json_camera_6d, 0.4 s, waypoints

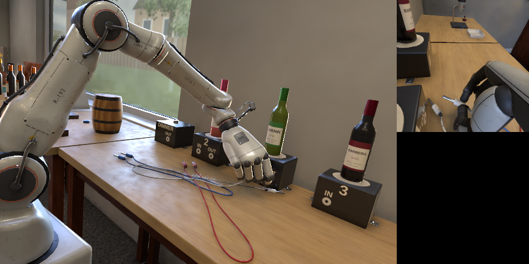R 196 161 812, 29 88 37, 32 28 -91, 0, tips 24 53 154, 27 80 156, 9 64 89, -14 60 80, -31 59 72. Base. Camera 348, 13 -97 -21
{"arm": {"position": [0.196, 0.161, 0.812], "rotation": [0.903, -0.378, 0.202, 0.319, 0.276, -0.907], "gripper": 0.000, "thumb": [0.024, 0.053, 0.154], "index": [0.027, 0.080, 0.156], "middle": [0.009, 0.064, 0.089], "ring": [-0.014, 0.060, 0.080], "little": [-0.031, 0.059, 0.072]}, "base": [0.000, 0.000, 0.000]}

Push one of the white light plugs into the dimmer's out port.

{"arm": {"position": [0.068, 0.104, 0.842], "rotation": [0.866, -0.402, 0.298, 0.424, 0.272, -0.864], "gripper": 0.000, "thumb": [0.028, 0.075, 0.142], "index": [0.031, 0.060, 0.144], "middle": [0.009, 0.063, 0.090], "ring": [-0.014, 0.060, 0.080], "little": [-0.030, 0.059, 0.073]}, "base": [0.000, 0.000, 0.000]}
